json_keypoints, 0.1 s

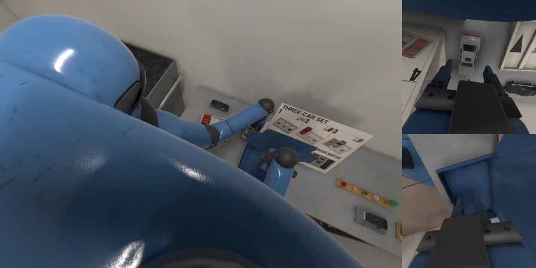R 382 -108 157, 13 4 -99, 97 18 14, 27. L 553 41 83, 0 -1 -100, -22 98 -1, 74. Base. Camera 75 37 887, 29 24 -93, 63 -77 0
{"right": {"points": [365.9, -113.3, 276.2, 358.7, -112.7, 154.1, 404.9, -104.1, 160.6]}, "left": {"points": [552.7, 41.8, 202.9, 542.3, 86.8, 82.6, 562.9, -4.9, 83.2]}, "base": [0.0, 0.0, 0.000]}

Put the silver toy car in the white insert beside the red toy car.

{"right": {"points": [365.7, -113.6, 276.5, 358.4, -113.0, 154.4, 404.6, -104.4, 160.9]}, "left": {"points": [553.4, 39.6, 188.6, 542.6, 84.5, 68.3, 563.9, -7.0, 68.9]}}
